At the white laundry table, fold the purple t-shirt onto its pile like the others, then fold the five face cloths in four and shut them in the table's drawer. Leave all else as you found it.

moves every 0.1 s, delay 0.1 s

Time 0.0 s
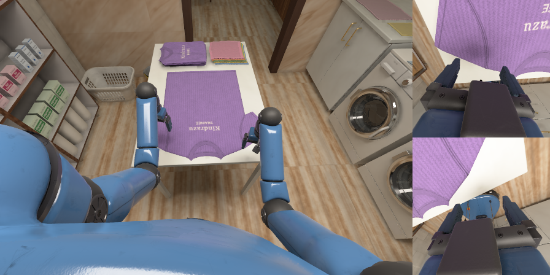C558 R559683347500600500597500474094e557649271 L446681378500600500597500474094e450647302 E514558

hold
E490497
E466491
E433482
E401474
E379468
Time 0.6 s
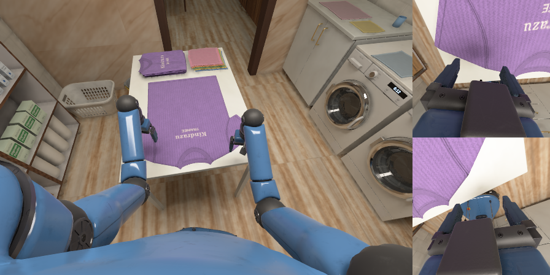C555 R531684357500600500600500498094e548650282 L415682360500600500600500498094e436648288 E501555

E372466
E381468
E406474
E441484
hold
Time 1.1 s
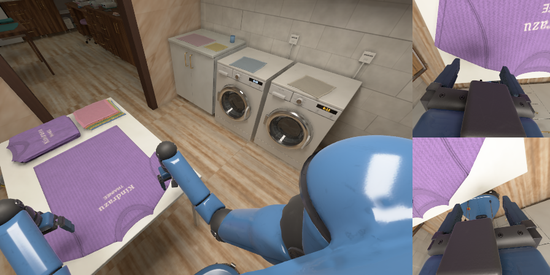C546 R459686351500600500585500553094e514652299 L360684290500600500585500553094e418651241 E467546

hold
hold
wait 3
E501500
E512500
E534500
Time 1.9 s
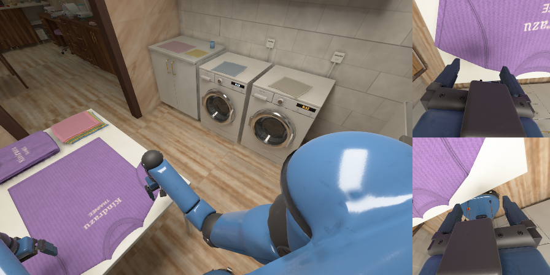C545 R456686350500600500583500555094e512653299 L358684286500600500583500555094e418651239 E466545

E564500
E594500
E621500
E641500
E655500
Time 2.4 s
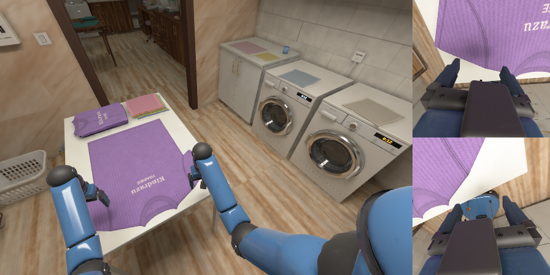C545 R519686357500600500600500508094e543653285 L403684350500600500600500508094e431651279 E495545

E659500
E656500
E644500
E624500
E597500
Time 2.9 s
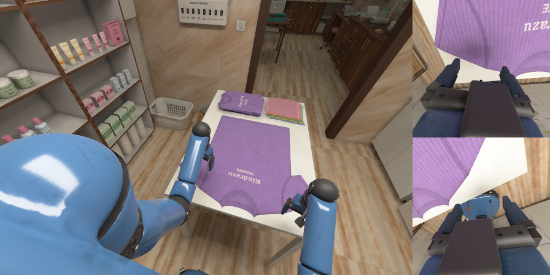C545 R604686305500600500574500432094e568653239 L519684385500600500574500432094e487651316 E542545

E565500
hold
hold
hold
hold
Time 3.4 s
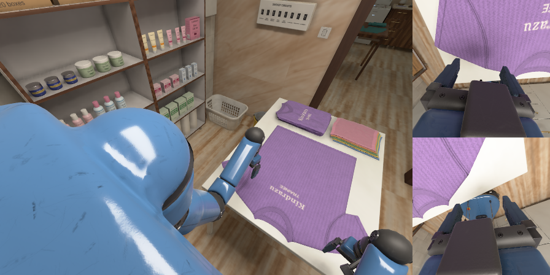C545 R618686280500600500556500417094e567653224 L553684377500600500556500417094e506651317 E555545

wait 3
E497500
E484500
E463499
E437499
E412498
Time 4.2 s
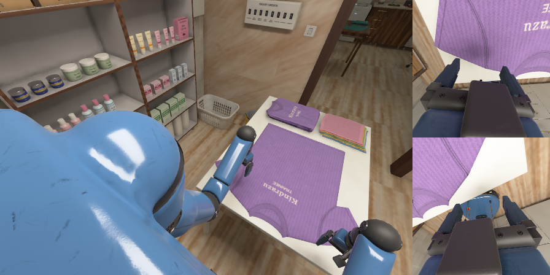C545 R611686295500600500567500426094e568653232 L533684382500600500567500426094e495651317 E547545

E389498
E368497
E351497
E337496
E328496
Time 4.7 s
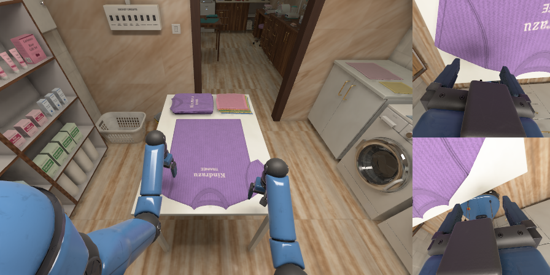C544 R543687351500600500599500488094e552653276 L427685366500600500599500488094e442651292 E506544

E323496
E324497
E329497
E338497
E351497
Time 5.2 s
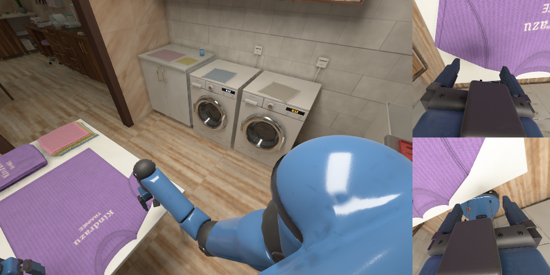C543 R429687335500600500567500574094e496653299 L350685250500600500567500574094e419652218 E452543

E369497
E390497
E414498
E440499
hold
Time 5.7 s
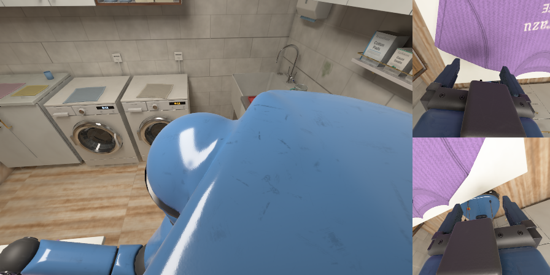C542 R384687278500600500515500599094e460653285 L366685163500600500515500599094e441652175 E418542

hold
hold
hold
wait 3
E502500
E515502
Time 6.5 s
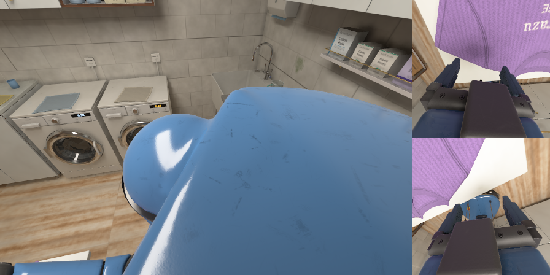C542 R382687272500600500510500599094e458653283 L369685156500600500510500599094e444652172 E415542

E540506
E571511
E602516
E628520
E646522
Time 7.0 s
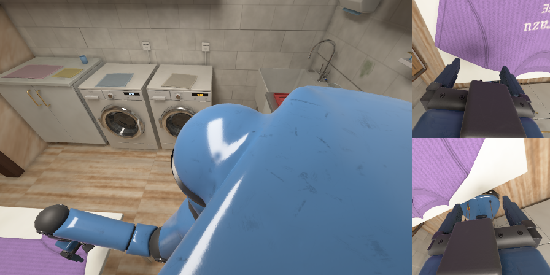C546 R407686316500600500548500588094e480652296 L350684214500600500548500588094e424651200 E438546

E656524
E656524
E647523
E630520
E605516
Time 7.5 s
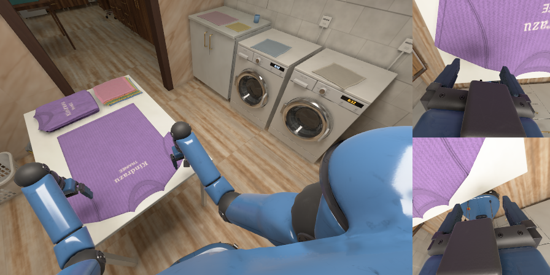C553 R498684360500600500597500524094e533650293 L384682332500600500597500524094e424649268 E485553

E574511
hold
hold
hold
hold
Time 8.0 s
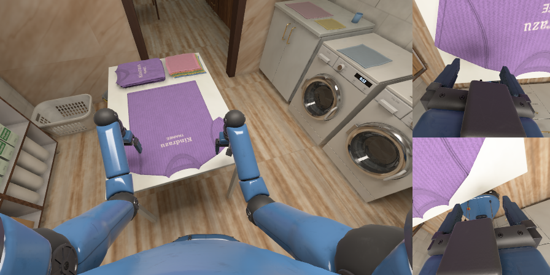C555 R530684357500600500600500499094e547650283 L413682359500600500600500499094e435648287 E500555

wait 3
B500499500
B501494502
B502485506
B504474510
B506465514
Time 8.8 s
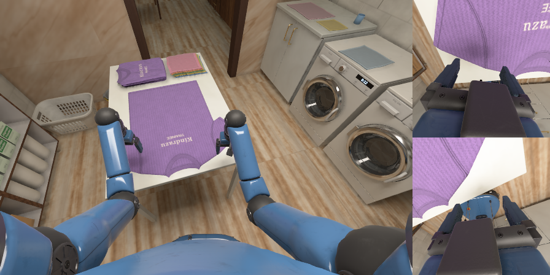C555 R531683357501600500600499499094e550650284 L414682360500600500600500499094e439648287 E500555

B507457516
B508450519
B509444522
B510440524
B511437525
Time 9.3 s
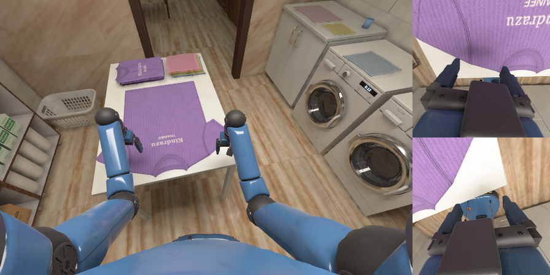C555 R530684357500600500600500499094e550650284 L413682360500600500600500499094e439648287 E500555

B511435525
B511434526
B511434526
B511436525
B510439524
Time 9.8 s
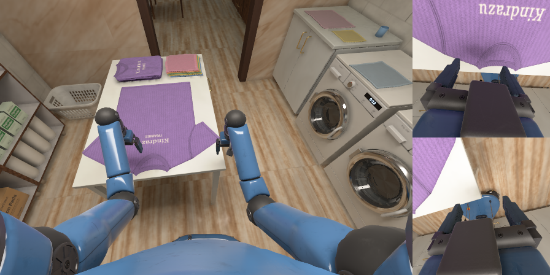C555 R530684357500600500600500499094e550650284 L413681360500600500600500499094e438648287 E500555

B509444522
B508450519
B507458517
B506466514
B504474510
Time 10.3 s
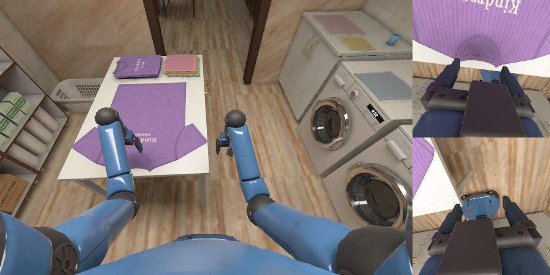C555 R529684357500600500600500499094e547650283 L413681359500600500600500499094e436648287 E500555

B503483506
B501492503
hold
hold
hold
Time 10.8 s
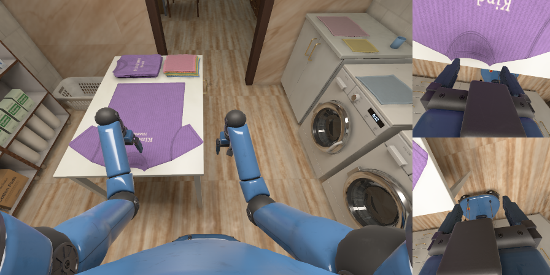C555 R530684357500600500600500499094e547650283 L413682359500600500600500499094e435648287 E500555

hold
hold
hold
B500498503
B500494508
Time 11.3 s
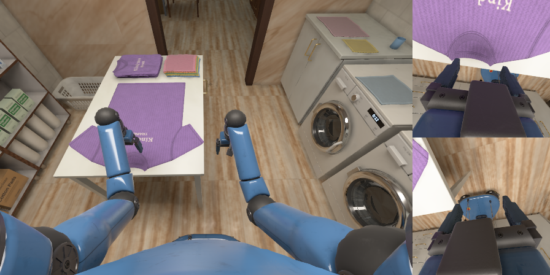C555 R530684357500600500600500499094e547650283 L413682359500600500600500499094e435648287 E500555

B500489515
B500483521
B501478528
B501473534
B501468540
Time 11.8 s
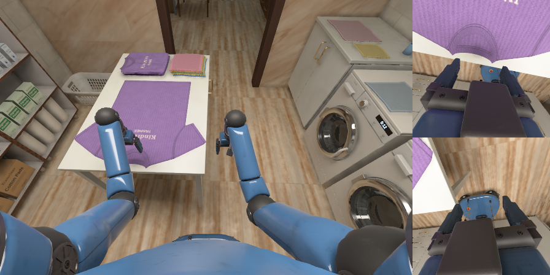C555 R530684357500600500600500499094e548650284 L413682360500600500600500499094e437648286 E500555

B502464546
B502460552
B503456557
B503452562
R501500500 B504449566
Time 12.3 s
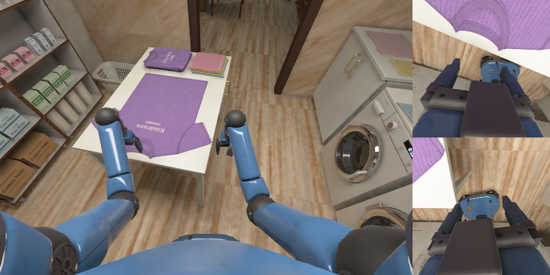C555 R530684357500600500600500499094e549650284 L413682360500600500600500499094e437648286 E500555

B504446570
B504443573
B504440576
B505439579
B505438581
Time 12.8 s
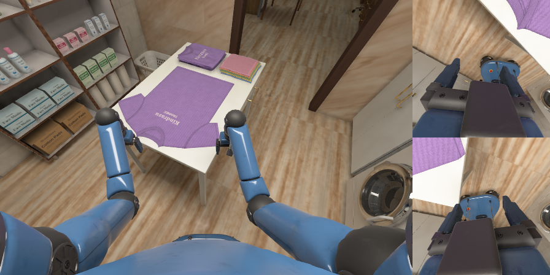C555 R530684357500600500600500499094e549650285 L413682360500600500600500499094e437648285 E500555

B505436582
B505435583
B506435583
B506436583
B505436583
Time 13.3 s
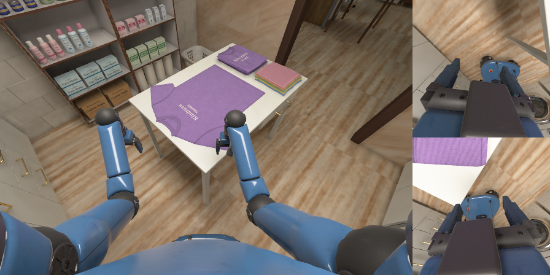C555 R530684357500600500600500499094e549650285 L413681360500600500600500499094e437648285 E500555

B505437581
B505438579
B505440577
B504443574
B504445571
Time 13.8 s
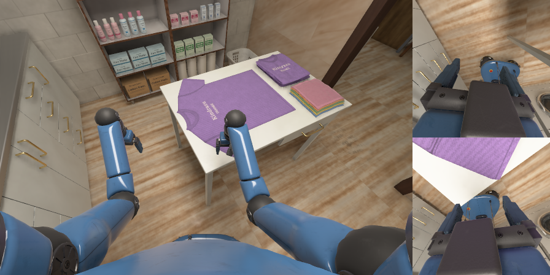C555 R530684357500600500600500499094e548650285 L413681360500600500600500499094e437648286 E500555

B503448568
B503451563
B503455558
B502458554
B502463548
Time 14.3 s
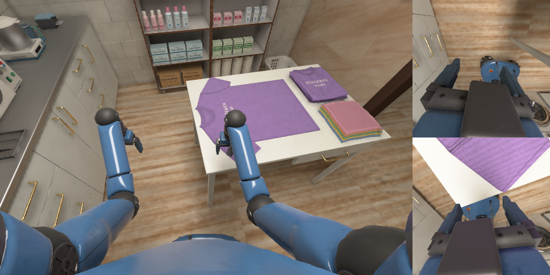C555 R530684357500600500600500499094e548650284 L413681360500600500600500499094e436648286 E500555

B501467542
B501472536
B501476531
B501481524
B500487517
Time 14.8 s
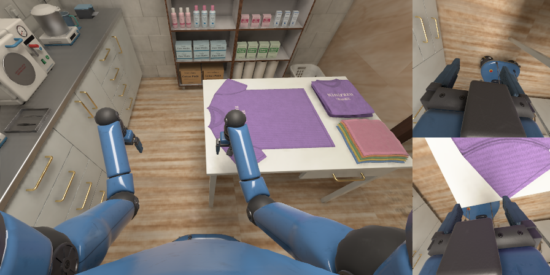C555 R530684357500600500600500499094e547650284 L413682360500600500600500499094e436648287 E500555

B500492511
hold
B500495501
B499488499
B500477500
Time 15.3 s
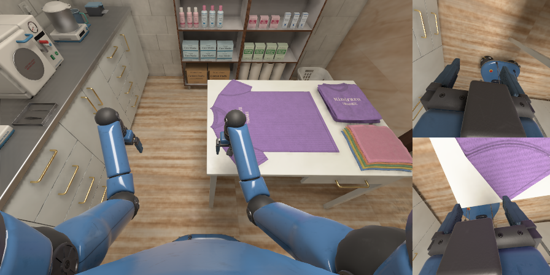C555 R530684357500600500600500499094e549650283 L414682360500600500600500499094e438648287 E500555

B500468500
B500460500
B500453500
B500447501
B500443501
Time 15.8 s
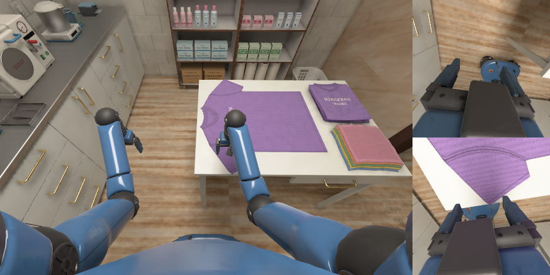C555 R530684357500600500600500499094e550650283 L413682360500600500600500499094e439648287 E500555

B500440500
B500437500
B500436501
B500436501
B500438500
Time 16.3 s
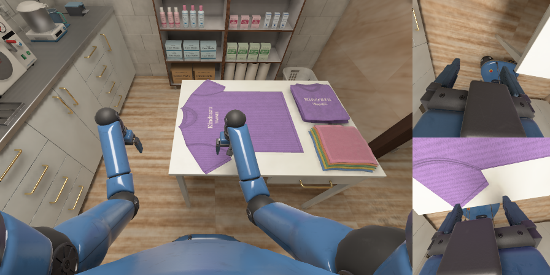C555 R530684357500600500600500499094e550650283 L413682360500600500600500499094e439648287 E500555

B500441500
B500445500
B500450501
B500457501
B500465500
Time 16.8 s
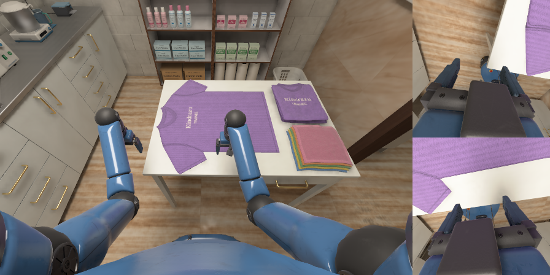C555 R529684357500600500600500499094e548650283 L413681360500600500600500499094e437648287 E500555

B500473500
B500481500
B500490500
hold
hold
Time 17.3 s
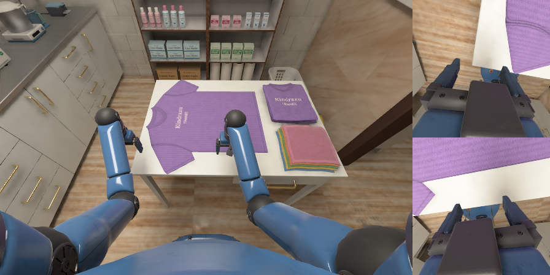C555 R529684357500600500600500499094e546650283 L413681360500600500600500499094e435648287 E500555

hold
B502499500
B507499500
B512499499
B517499499
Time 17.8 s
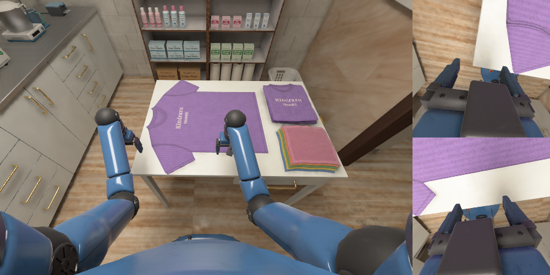C555 R530683358500600500600500499094e547650285 L413681360500600500600500499094e436648289 E500555

B521500499
B525500499
B528500499
B531500499
B532501499
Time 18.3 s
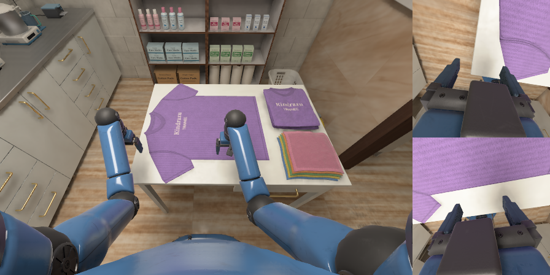C555 R530684357500600500600500499094e547650285 L413682360500600500600500499094e436648289 E500555

B533500499
B534500498
B535500498
B534500499
B532500499
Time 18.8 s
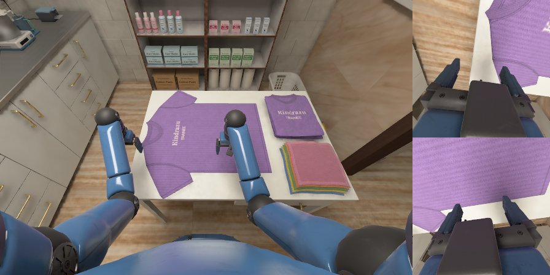C555 R530684357500600500600500499094e547650285 L413682360500600500600500499094e436648289 E500555

B529500499
B527500499
B523500499
B519500499
B515500499
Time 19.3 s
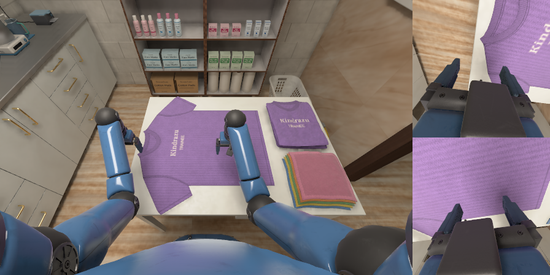C555 R530684357500600500600500499094e547650283 L413682359500600500600500499094e436648288 E500555

B511500499
B506500500
hold
hold
hold
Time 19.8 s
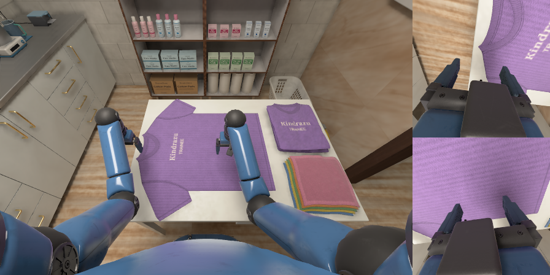C555 R530684357500600500600500499094e547650283 L413682359500600500600500499094e436648287 E500555

hold
hold
hold
R501500500500499500500 L500500500500501500500
R502500499500498500500 L500501499500502500500
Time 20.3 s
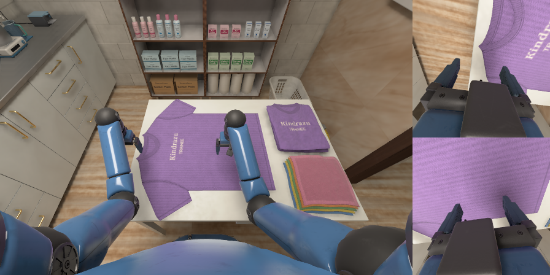C555 R530684357500600500600500499094e547650283 L413682359500600500600500499094e436648287 E500555

R504501498500497500500 L501501498500504500500
R506503498500495500500 L502502498500505500500
R509504499500493500500 L502503498500507500500
R510504499500491500497 L502505498500509500497
R511504498500490500500 L503506498500510500500
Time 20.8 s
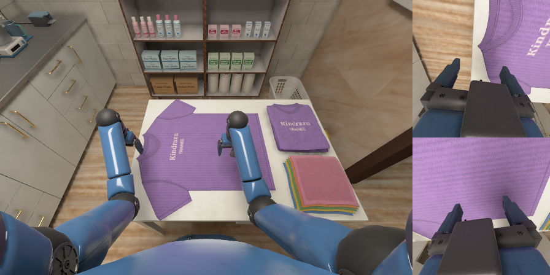C555 R533685356500600500600500509094e549651282 L414683359500600500599500489094e436649286 E500555

R513505497500489500495 L503506497500511500495
R515506497500487500500 L503506496500513500500
R516506497500486500500 L503506496500514500500
R517507497500486500500 L503507497500514500500
R517507497500485500496 L504508497500515500496
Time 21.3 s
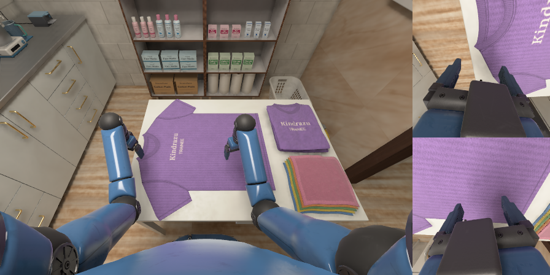C555 R541688355500600500595500532089e552652279 L415687357500600500594500465089e437650283 E500555

R518507497500484500500 L504509496500516500500
R519508496500483500500 L504509496500517500500
R520508496501483499500 L504509496500517500500
R520508497501482499496 L504509495500518500496
R520508496500482500500 L504509495500518500500
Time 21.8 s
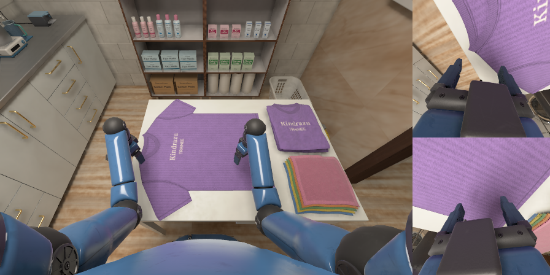C555 R551693353500600500580500560081e555653275 L417692355500600500578500438081e439652280 E500555

R520509496500482500500 L504508496500518500500
R520509496500482500500 L504509496500517500500
R520508496500483500496 L504509495500517500496
R520508497500483500500 L504509495500517500500
R519508497500483499500 L504508496500517500500
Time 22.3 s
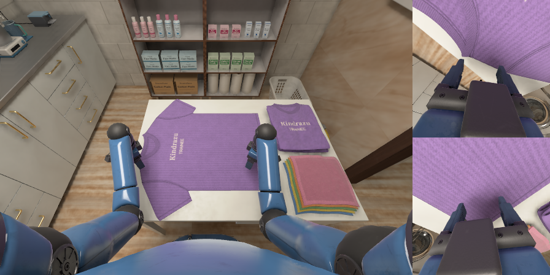C555 R562698351499600500555500583077e558654272 L420697353500600500553500415077e440653277 E500555

R518508496500483499500 L504509496500516500500
R518507496500484500496 L504508496500516500496
R517506497500485500500 L503508497500515500500
R516506498500486500500 L503507497500514500500
R515506498500487500500 L503507497500513500500
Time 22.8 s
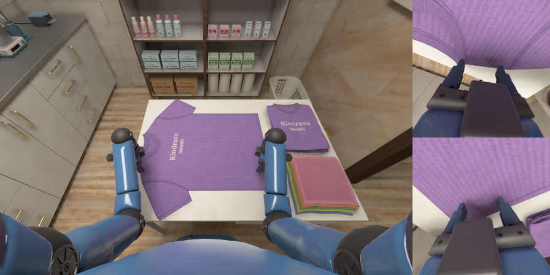C555 R572702349500600500527500596073e560654271 L422702351500600500525500403073e441654274 E500555

R514505498500488499500 L503506497501512500500
R512505497500490499500 L503505497501510500500
R510504497500491500497 L502504497500509500497
R508503498500492500500 L502503498500507500500
R507503499500494500500 L501503499500506500500
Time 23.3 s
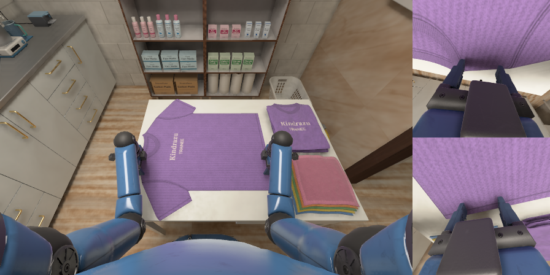C555 R579705348500600500507500600073e561655270 L423705349500600500504500400073e442655272 E500555

R505502500500496500500 L501502499500504500500
R503501500 L500501499500502500500
R501500500501499500500 L500501500500501500500
L500500500
R500499499500500500500
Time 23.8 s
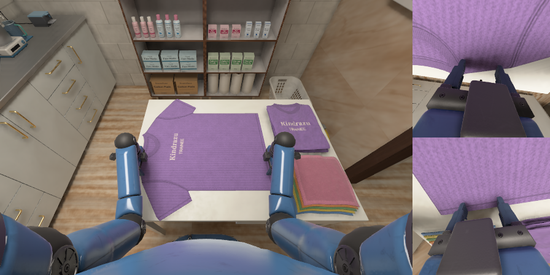C555 R581706347500600500501500600070e561655270 L423706349500600500499500400070e442655271 E500555

hold
R500500500
R500501500 L501501500
R500502500 L502502500
R500503500 L503503499
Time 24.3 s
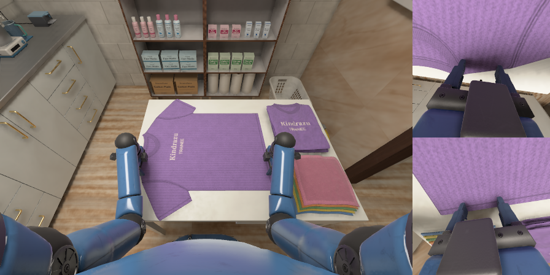C555 R581706347500600500501500600070e561655270 L424706349500600500499500400070e442655271 E500555

R500504500 L504504499
R500503500 L504503500
R500502500 L503502500
hold
hold
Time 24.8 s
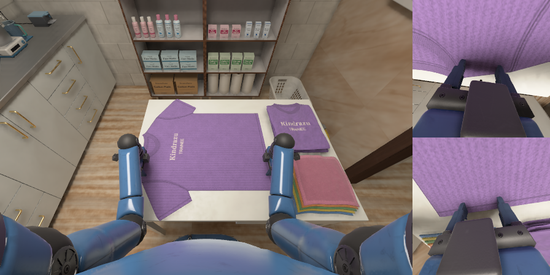C555 R581708347500600500501500600070e561655270 L425708349500600500499500400070e443655271 E500555

L500500500
hold
hold
R500501500 L500501500
R500502500 L500502500
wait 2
R500500499
